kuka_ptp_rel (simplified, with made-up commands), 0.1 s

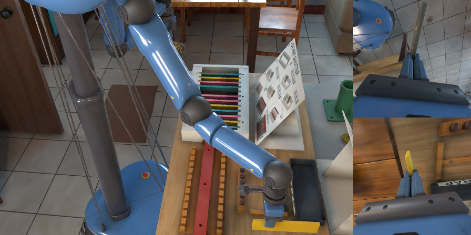R joints 70 37 54 0 -91 -43, 279 -749 94, 0 0 -100, 45 89 0, 7. L joints 23 -8 126 0 -114 -80, 352 330 145, 6 3 -100, 84 54 6, 7. Torso joints 802. Base. Camera -171 -1277 1118, 24 71 -66, 93 -36 -6

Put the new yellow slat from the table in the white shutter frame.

R: PTP_REL {A1 -0.79, A2 -3.15, A3 6.20, A4 0.78, A5 -3.81, A6 0.99}
R: GRIP(0.0)
L: PTP_REL {A1 -0.06, A2 0.00, A3 0.03, A4 -0.02, A5 -0.02, A6 0.05}
L: GRIP(0.0)
